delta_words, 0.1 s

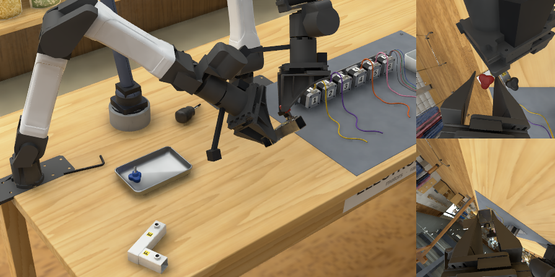R 143 892 1190, 81 59 9, -56 70 45, 25. L 172 828 1226, 3 84 -55, -1 55 84, 40. Camera 986, 1 60 80, 100 -2 0

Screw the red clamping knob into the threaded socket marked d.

R right 0 close 10 L left 1 down 1 tipnear 12 ccw 17 tipleft 11
